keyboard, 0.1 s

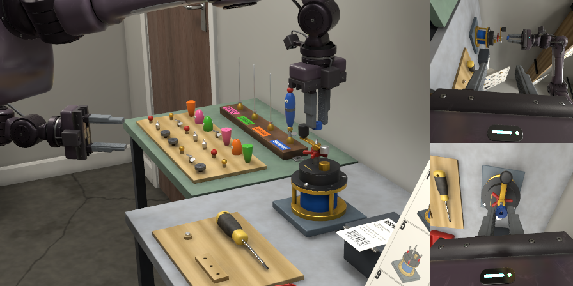R 186 483 1349, 0 100 0, 81 0 58, 21. L -226 533 1442, 98 0 -19, 0 -100 0, 50. Base. Camera 693, -1 36 93, 100 4 0

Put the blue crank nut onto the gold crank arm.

R> f6 x21
